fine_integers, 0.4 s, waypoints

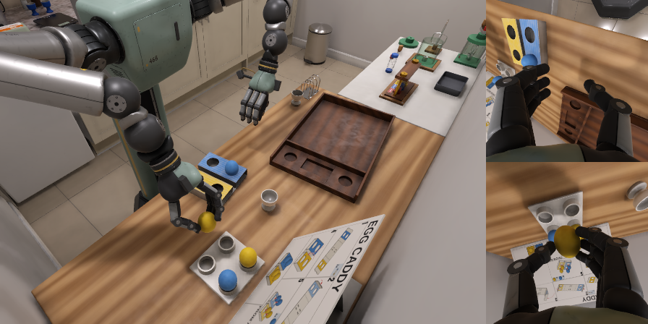R 576 -366 1016, 54 0 -84, 22 96 14, 36, tips 0 -27 144, 23 22 146, 0 27 147, -23 20 146. L 463 32 1002, 2 -47 -88, -4 88 -47, 55, tips 0 37 145, 23 -35 146, 0 -35 147, -23 -35 146. Base. Camera 845 -618 1579, -38 58 -72, 83 55 0
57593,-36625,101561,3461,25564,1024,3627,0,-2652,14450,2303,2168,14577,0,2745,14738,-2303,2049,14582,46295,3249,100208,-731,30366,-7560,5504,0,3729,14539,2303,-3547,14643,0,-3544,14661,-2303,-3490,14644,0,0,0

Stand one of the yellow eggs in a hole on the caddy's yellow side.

50003,-23342,99889,92,26019,1926,2238,0,-1996,14258,2303,2156,14575,0,1684,14517,-2303,2023,14586,46298,3318,100195,-734,30372,-7550,5537,0,3740,14528,2303,-3512,14639,0,-3511,14657,-2303,-3522,14648,-2,13,3
